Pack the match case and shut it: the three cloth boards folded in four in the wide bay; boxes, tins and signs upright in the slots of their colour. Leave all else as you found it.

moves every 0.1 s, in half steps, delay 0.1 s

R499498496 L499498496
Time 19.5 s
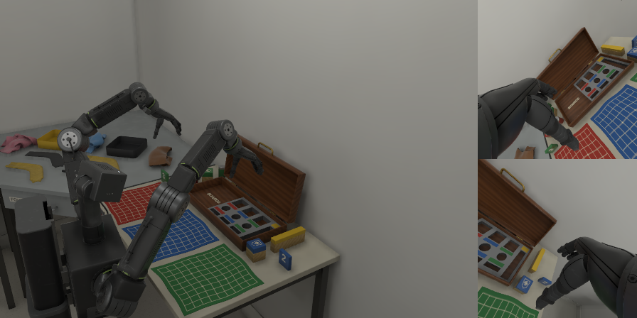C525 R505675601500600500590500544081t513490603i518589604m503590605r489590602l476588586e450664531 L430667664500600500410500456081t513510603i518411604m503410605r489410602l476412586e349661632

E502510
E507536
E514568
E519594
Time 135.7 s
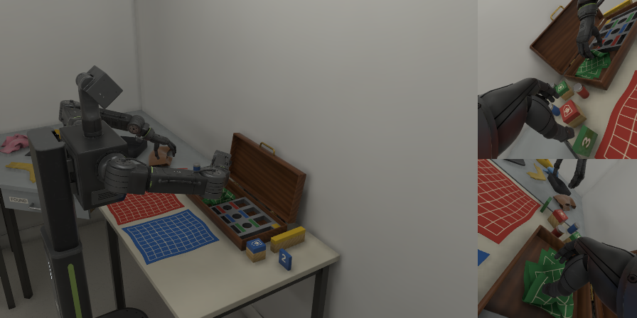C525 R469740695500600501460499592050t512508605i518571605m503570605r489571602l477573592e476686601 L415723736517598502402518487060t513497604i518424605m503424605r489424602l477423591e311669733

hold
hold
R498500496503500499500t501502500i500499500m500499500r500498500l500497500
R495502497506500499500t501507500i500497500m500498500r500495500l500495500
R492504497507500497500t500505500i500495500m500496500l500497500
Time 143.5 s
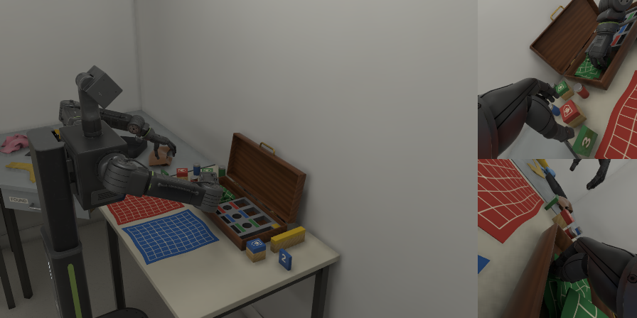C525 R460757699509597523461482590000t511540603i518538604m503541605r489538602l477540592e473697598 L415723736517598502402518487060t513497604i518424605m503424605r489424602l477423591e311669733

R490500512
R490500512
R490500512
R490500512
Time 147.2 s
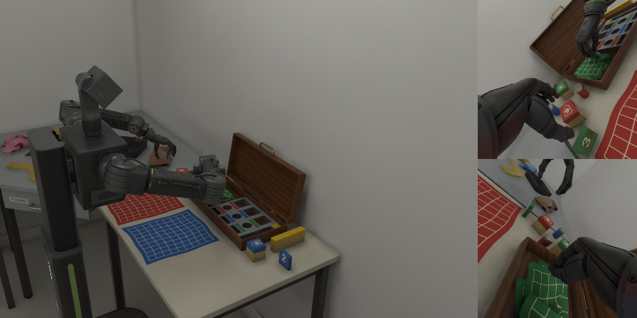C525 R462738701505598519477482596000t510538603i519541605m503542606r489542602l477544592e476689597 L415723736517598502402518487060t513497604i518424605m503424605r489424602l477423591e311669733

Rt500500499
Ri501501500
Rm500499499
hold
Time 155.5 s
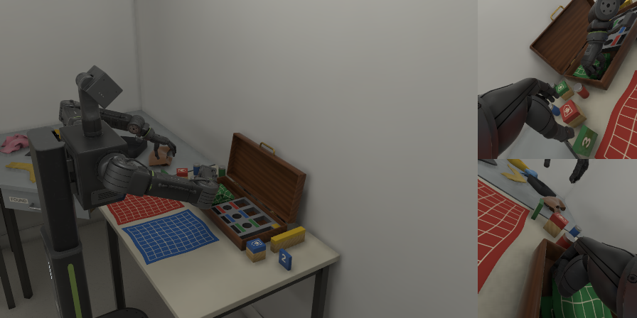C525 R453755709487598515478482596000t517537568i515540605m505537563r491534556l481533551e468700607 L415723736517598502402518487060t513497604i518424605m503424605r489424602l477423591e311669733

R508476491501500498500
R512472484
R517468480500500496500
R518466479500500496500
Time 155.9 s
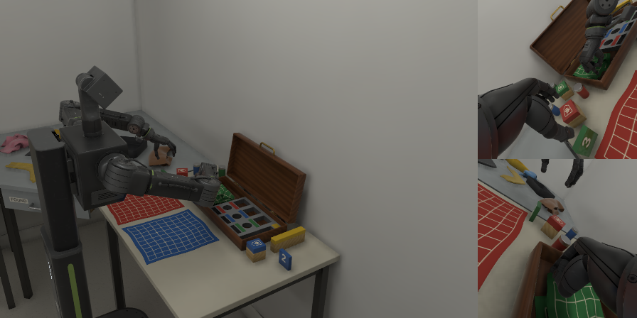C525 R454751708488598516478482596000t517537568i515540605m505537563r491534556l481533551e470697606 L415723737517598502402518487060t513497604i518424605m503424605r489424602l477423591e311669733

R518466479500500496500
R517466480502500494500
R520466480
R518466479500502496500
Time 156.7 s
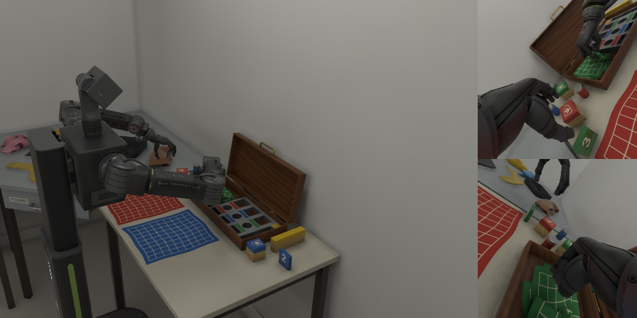C525 R461740701494598517478482596000t517537568i515540605m505537563r491534556l481533551e476690598 L415723736518598502402518487060t513497604i518424605m503424605r489424602l477423591e311669733

R512476484
hold
hold
hold
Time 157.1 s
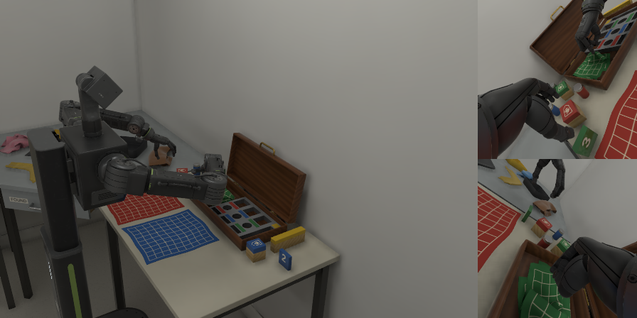C525 R463736699496598518478482596000t517537568i515540605m505537563r491534556l481533551e477688596 L415723736517598502402518487060t513497604i518424605m503424605r489424602l477423591e311669733

hold
R494516494498500503500
R490532489498498506500
R487544487497498508500e493522500
R485548486498498511500e492524497
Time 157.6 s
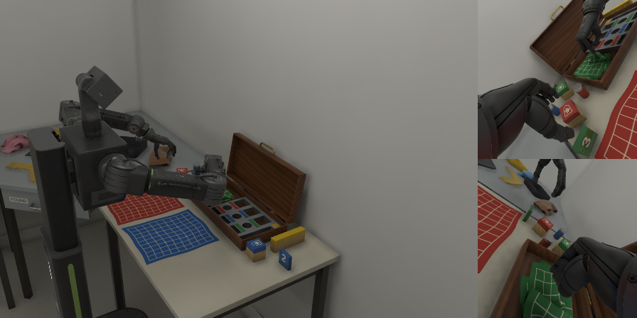C525 R463739699494598517477482596000t517537568i515540605m505537563r491534556l481533551e476691595 L415723736517598502402518487060t513497604i518424605m503424605r489424602l477423591e311669733

R484550485498498511500
R485548486499498509500
R489540488498500506500
R493532493
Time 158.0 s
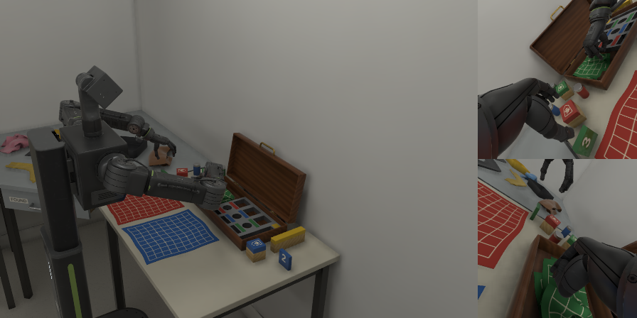C525 R460746697489598516477482596000t517537568i515540605m505537563r491534556l481533551e475694595 L415723736517598502402518487060t513497604i518424605m503424605r489424602l477423591e311669733

R496528495
R498526496
R498524496
R497524498
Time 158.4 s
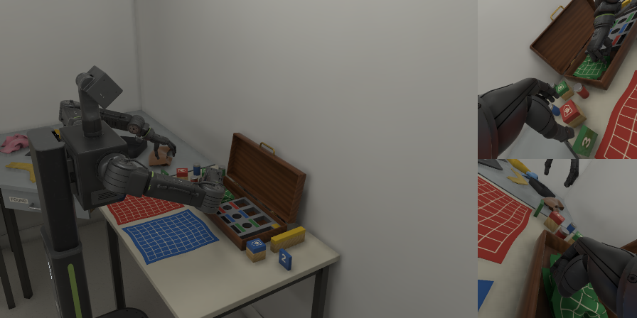C525 R460752696487598515478482596000t517537568i515540605m505537563r491534556l481533551e474697595 L415723736517598502402518487060t513497604i518424605m503424605r489424602l477423591e311669733

R498520499
R499514497
R499510497
R499508497
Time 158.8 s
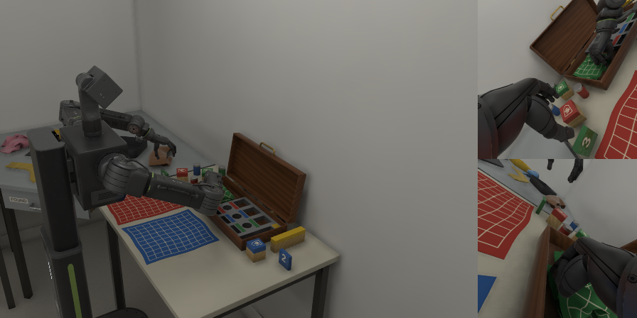C525 R459755696487598515478482596000t517537568i515540605m505537563r491534556l481533551e473699595 L415723736517598502402518487060t513497604i518424605m503424605r489424602l477423591e311669733

R499508497
R499508497
hold
hold
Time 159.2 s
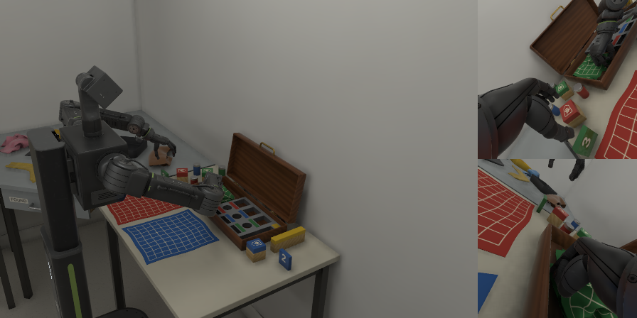C525 R459757696487598515478482596000t517537568i515540604m505537563r491534556l481533551e472700595 L415723736517598502402518487060t513497604i518424605m503424605r489424602l477423591e311669733

hold
R497504501i500501500
R495504504
R494504506
R493502507
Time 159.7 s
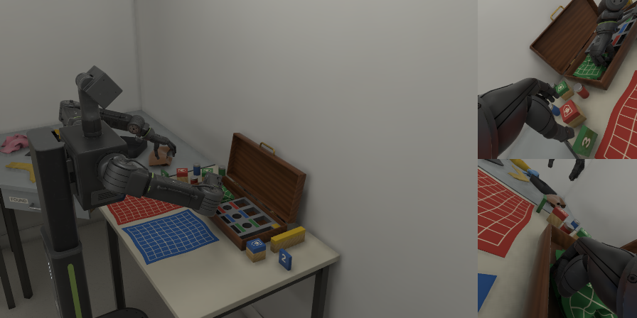C525 R459757697487598516478482596000t517537568i515539604m505537563r491534556l481533551e472700596 L415723736517598502402518487060t513497604i518424605m503424605r489424602l477423591e311669733

R490502508
R490502508i499504502
R490502508i499505502
R492502509i499506502
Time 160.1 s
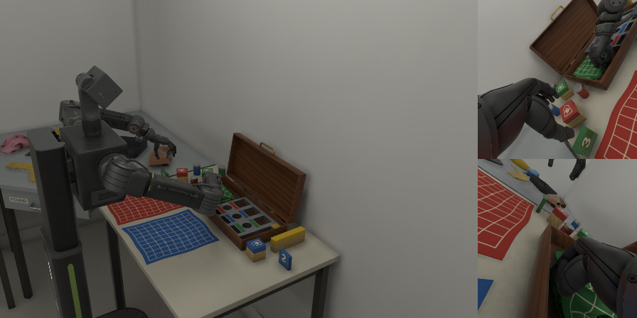C525 R459757698487598515478482596000t517537568i515536603m505537563r491534556l481533551e472700597 L415723736517598502402518487060t513497604i518424605m503424605r489424602l477423591e311669733

R492502509i499507502
R492502509i499504501
Ri499505501
Ri499506502
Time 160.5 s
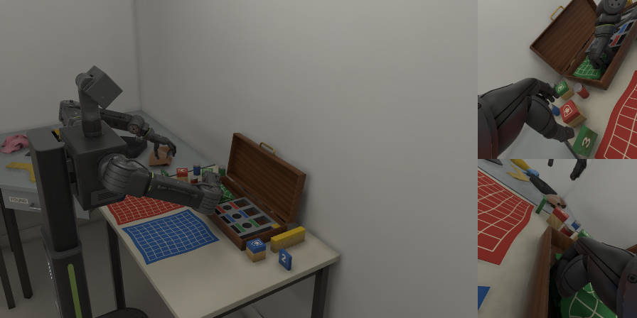C525 R457757700487598515478482596000t517536568i515536603m505537563r491534556l481533551e471700599 L415723736517598502402518487060t513497604i518424605m503424605r489424602l477423591e311669733

hold
Ri499507502
Ri499507502
Ri498508502
Ri498508502
Ri498509503
R497502501
R495502504i498510503
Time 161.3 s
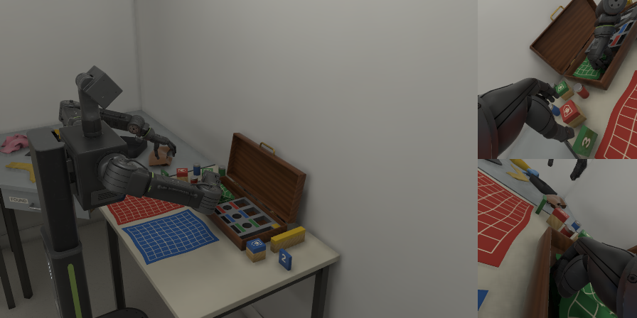C525 R457757700487598515478482596000t517537568i515537604m505537563r491534556l481533551e471700600 L415723736517598502402518487060t513497604i518424605m503424605r489424602l477423591e311669733

R495502508i498512503
R494502510i498513503
R494502510
R494502510
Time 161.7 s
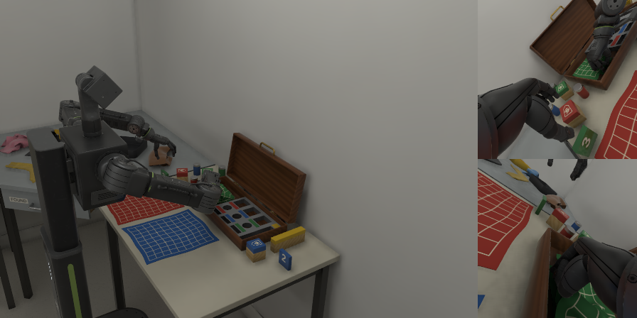C525 R457757701487598515478482596000t517537568i514540605m505537563r491534556l481533551e470700601 L415723736517598502402518487060t513497604i518424605m503424605r489424602l477423591e311669733

R494502510
R494502510
R494502510
R494502510
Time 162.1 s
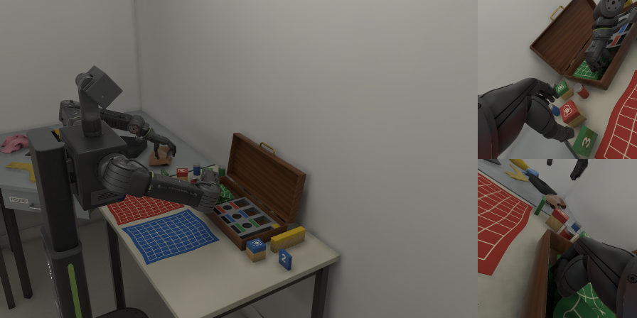C525 R456757703487598515478482596000t517537568i514540605m505537563r491534556l481533551e469701603 L415723736517598502402518487060t513497604i518424605m503424605r489424602l477423591e311669733

R494502510
R492502512
R492502512
R495502511
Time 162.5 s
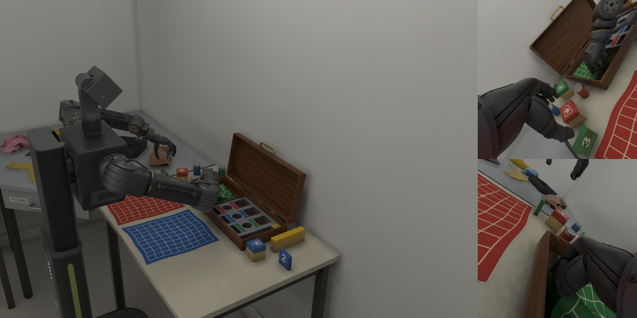C525 R455757705487598515478482596000t517537568i514540605m505537563r491534556l481533551e469701605 L415723736517598502402518487060t513497604i518424605m503424605r489424602l477423591e311669733

R495502511
R495502511
R495502511e495496516
R495502511
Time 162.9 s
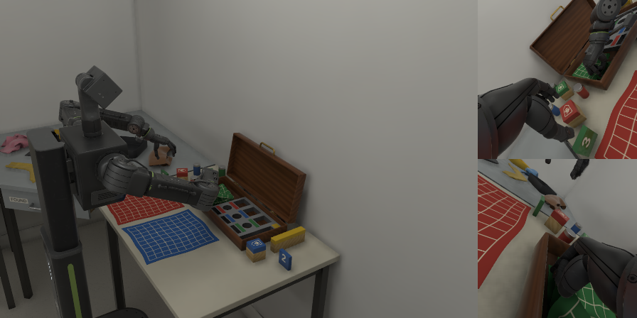C525 R455757707487598515478482596000t517537568i514540605m505537563r491534556l481533551e468701606 L415723736517598502402518487060t513497604i518424605m503424605r489424602l477423591e311669733

R495500511
R495500511
R495500508
hold
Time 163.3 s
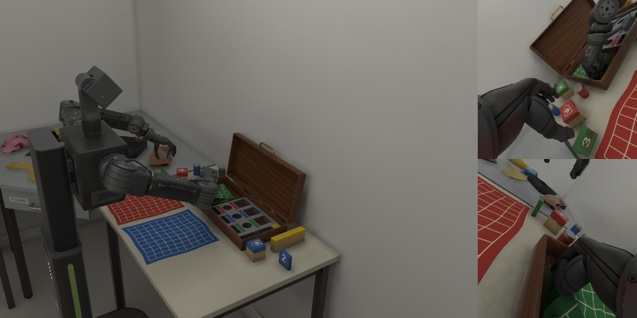C525 R454757709487598515478482596000t517537568i514542605m505537563r491534556l481533551e467700608 L415723736517598502402518487060t513497604i518424605m503424605r489424602l477423591e311669733

Ri499507502
hold
Ri499506501
Ri499504501
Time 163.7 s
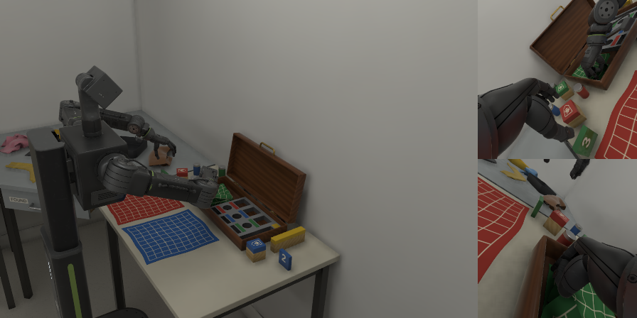C525 R454757709487598515478482596000t517537568i514544606m505537563r491534556l481533551e467700609 L415723736518598502402518487060t513497604i518424605m503424605r489424602l477423591e311669733

hold
R499496497i499504501
R499488497i499502501
R500482496
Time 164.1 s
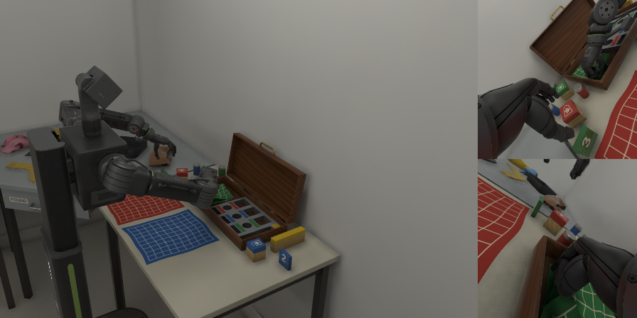C525 R454756709487598515478482596000t517537568i514546606m505537563r491534556l481533551e467700609 L415723736517598502402518487060t513497604i518424605m503424605r489424602l477423591e311669733

R500478496i500497499
R500476496i501495499
R502476494
R506472487501500498500
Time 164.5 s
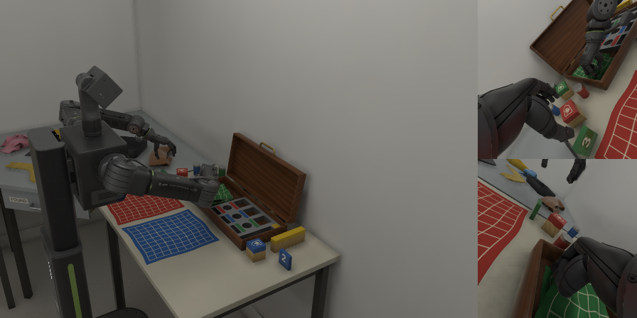C525 R454753709487598515478482596000t517537568i514542605m505537563r491534556l481533551e468698608 L415723736517598502402518487060t513497604i518424605m503424605r489424602l477423591e311669733

R513468480
R519466474500500496500i500499500
R520464472500500496500
R521464471500500496500
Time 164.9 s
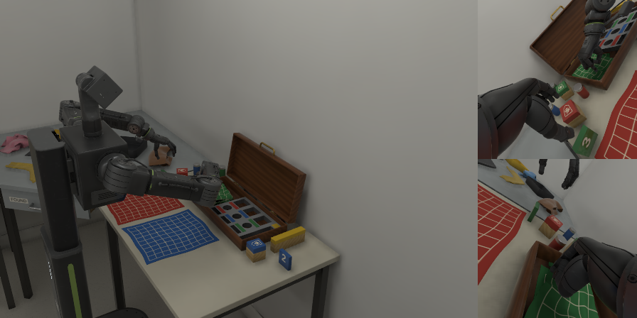C525 R456748706489598516478482596000t517537568i514541605m505537563r491534556l481533551e471696605 L415723736518598502402518487060t513497604i518424605m503424605r489424602l477423591e311669733

R521464471500500496500
R523464472500500496500
R523464472502502494500e517474473
R523464472e517474473
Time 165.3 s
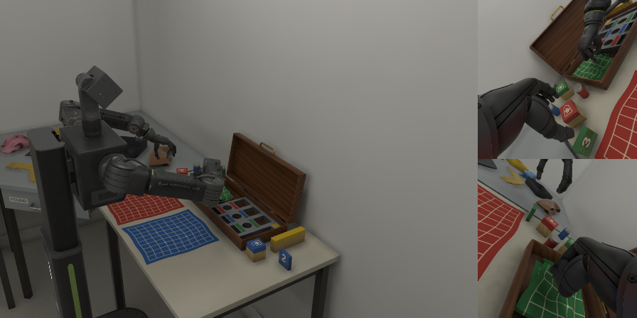C525 R460743702492598516477482596000t517537568i515540604m505537563r491534556l481533551e474693600 L415723736518598502402518487060t513497604i518424605m503424605r489424602l477423591e311669733

R521464471502502497500
R521464471502500497500
R520464472500500496500
R515474481
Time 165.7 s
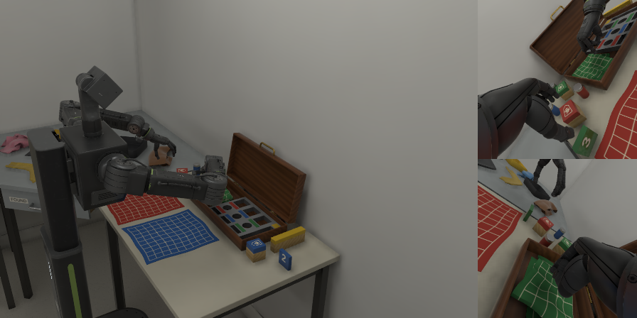C525 R464737698495598517478482596000t517537568i515540604m505537563r491534556l481533551e477689595 L415723736517598502402518487060t513497604i518424605m503424605r489424602l477423591e311669733

R508486488
hold
hold
hold
R494512494503500502500
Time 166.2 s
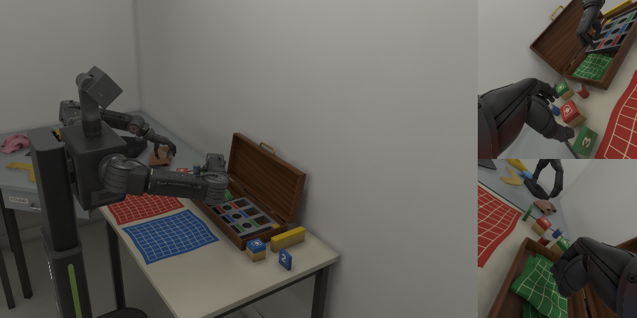C525 R466735696496598517478482596000t517537568i515540604m505537563r491534556l481533551e478687593 L415723736517598502402518487060t513497604i518424605m503424605r489424602l477423591e311669733

R492526490504498505500
R489536488505498508500
R488540485505498508500
R488540485505498508500
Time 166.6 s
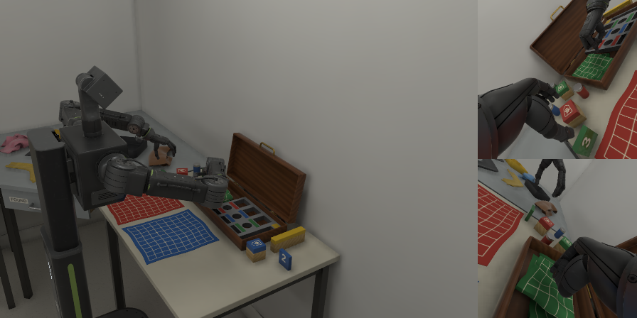C525 R464739695493598519477480595000t517537568i515540604m505537563r491534556l481533551e477689592 L415723736517598502402518487060t513497604i518424605m503424605r489424602l477423591e311669733

R486542484504498509500
R488540485504498509500
R487540487504500509500
R492536490
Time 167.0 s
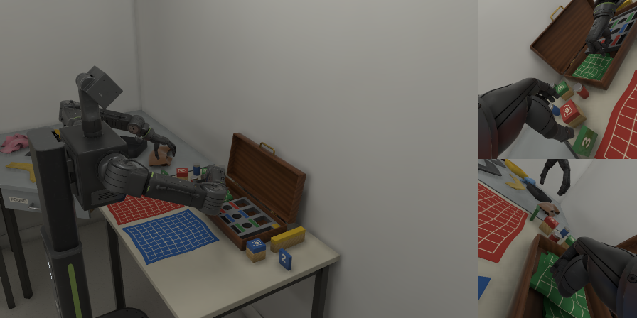C525 R462747693487597521477477595000t517537568i515540604m505537563r491534556l481533551e475696589 L415723736517598502402518487060t513497604i518424605m503424605r489424602l477423591e311669733

R495530492
R499524494
R498522496
R498522496
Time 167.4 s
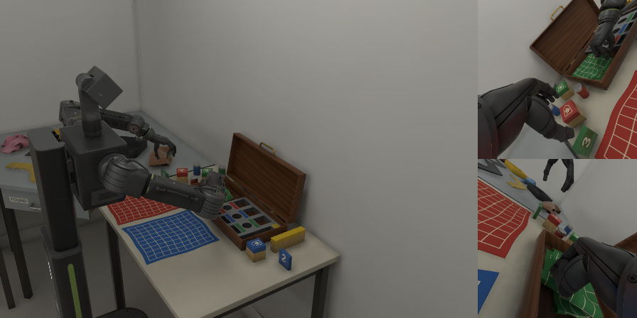C525 R461751692486597522478476595000t517537568i515540604m505537563r491534556l481533551e474699589 L415723736517598502402518487060t513497604i518424605m503424605r489424602l477423591e311669733

R498522496e495508504
R499518497e495506504
R499514497e497504505
R499512497
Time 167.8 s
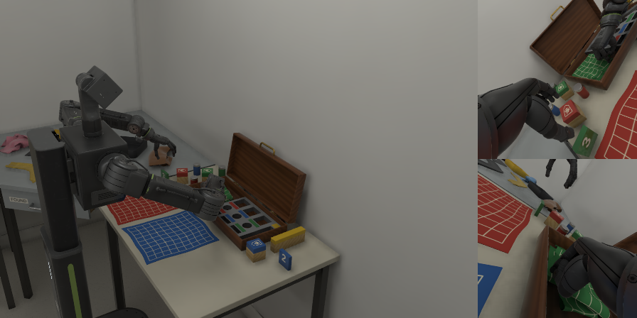C525 R461754692486597522478476595000t517537568i515540604m505537563r491534556l481533551e474700589 L415723736517598502402518487060t513497604i518424605m503424605r489424602l477423591e311669733

R499510497
R499510497
R499508497
hold
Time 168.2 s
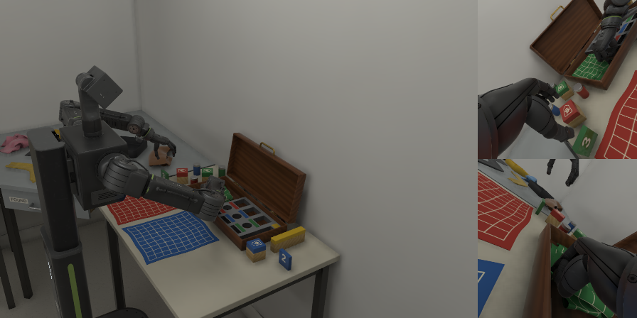C525 R461756692486597522478476595000t517537568i515540604m505537563r491534556l481533551e473701589 L415723736517598502402518487060t513497604i518424605m503424605r489424602l477423591e311669733

hold
hold
R502504497i500501500
R504504493
R507504493
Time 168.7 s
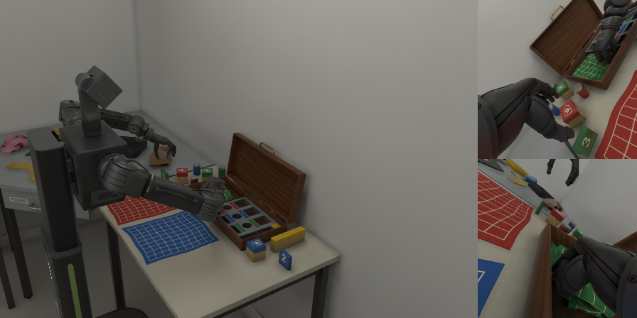C525 R462756692486597522478475594000t517537568i515539604m505537563r491534556l481533551e473701589 L415723736518598502402518487060t513497604i518424605m503424605r489424602l477423591e311669733

R510504492
R513502491
R513502491
R513502491
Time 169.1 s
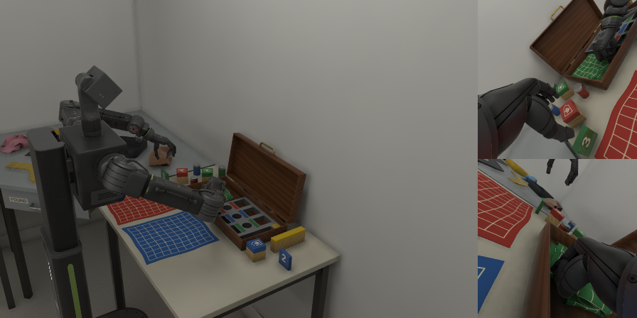C525 R463757691486597522478475594000t517537568i515539604m505537563r491534556l481533551e473702589 L414723736518598502402518487060t513497604i518424605m503424605r489424602l477423591e311669733

R513502491
R514502490i499502500
R513502491
R513502491
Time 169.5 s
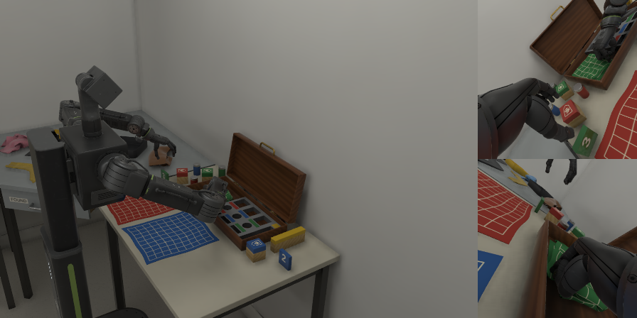C525 R465757691486597522478475594000t517537568i515539604m505537563r491534556l481533551e473702588 L415723736517598502402518487060t513497604i518424605m503424605r489424602l477423591e311669733

R511502490
R513502491
R513500491
R512500493
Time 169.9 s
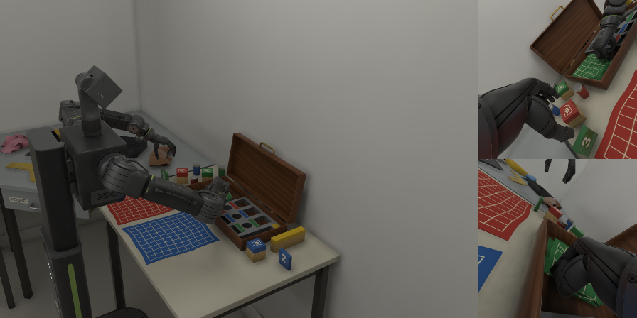C525 R466757690486597522478475594000t517537568i515539604m505537563r491534556l481533551e473702587 L415723736518598502402518487060t513497604i518424605m503424605r489424602l477423591e311669733

R512500493
R510500495i499503501
R512500493
R512500493i499504501
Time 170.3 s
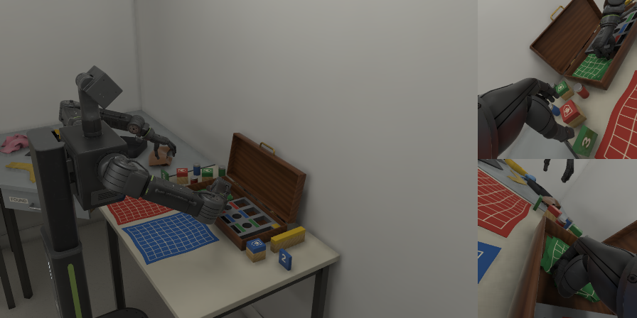C525 R468757689486597522478476594000t517537568i515539604m505537563r491534556l481533551e473702587 L415723736518598502402518487060t513497604i518424605m503424605r489424602l477423591e311669733

R512500493
R512500496
R510500495
R508500495i499501500
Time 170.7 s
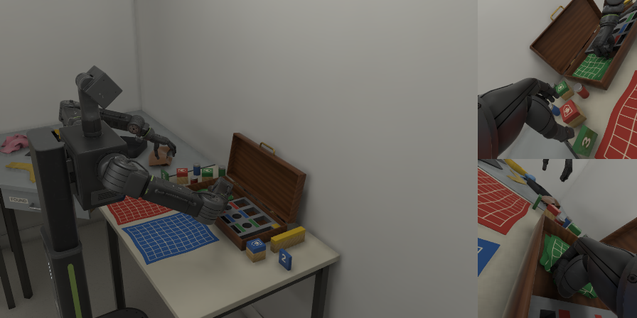C525 R470757689486597522478476595000t517537568i514541605m505537563r491534556l481533551e473702586 L415723736517598502402518487060t513497604i518424605m503424605r489424602l477423591e311669733

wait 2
Ri499503500
Ri499504501
hold
R501496498
R501490498i499503500
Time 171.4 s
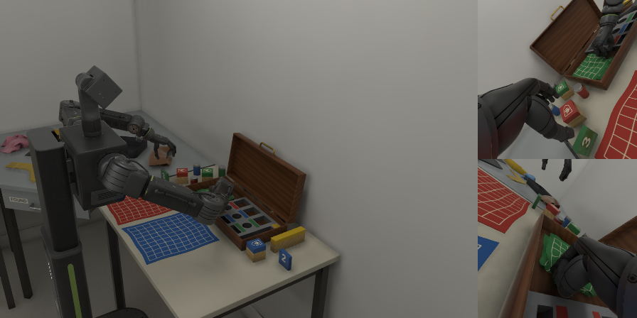C525 R471757688486597522478476594000t517537568i514541605m505537563r491534556l481533551e473702586 L415723736518598502402518487060t513497604i518424605m503424605r489424602l477423591e311669733

R501484498i499503500
R499478497
R498476496i500501500
R498476496i500499500
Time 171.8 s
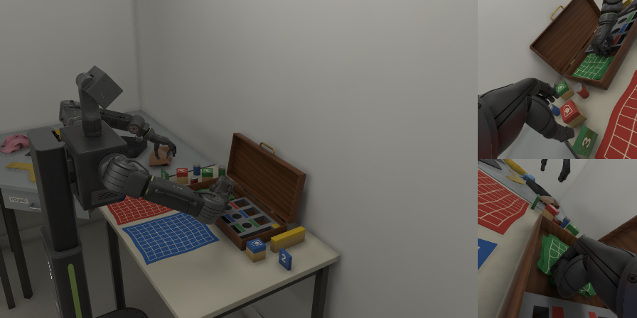C525 R471755688486597522478476595000t517537568i514541605m505537563r491534556l481533551e474701586 L415723736517598502402518487060t513497604i518424605m503424605r489424602l477423591e311669733

R497472493501502498500i500501500
R496464488499506497500i500501500e516468486
R492458483498510496500
R490454479496512495500
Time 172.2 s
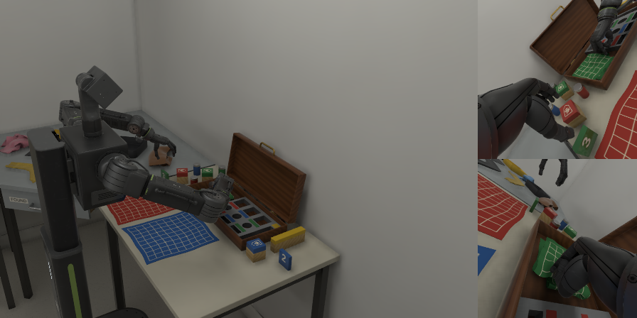C525 R471750688487597522479476595000t517537568i515540604m505537563r491534556l481533551e475699584 L415723736517598502402518487060t513497604i518424605m503424605r489424602l477423591e311669733

R489452476497512493500
R489452476497512493500
R489452476497512493500
R489452476496514495500
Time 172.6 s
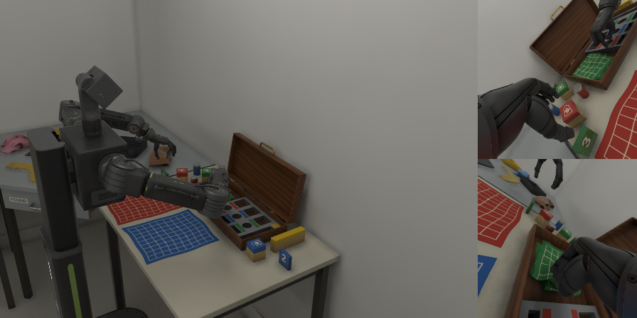C525 R469743684492597521485478596000t517537568i515540604m505537563r491534556l481533551e478691580 L415723736518598502402518487060t513497604i518424605m503424605r489424602l477423591e311669733

R489452476494514494500
R492452476495514492500
R491460480497510493500
R494474487
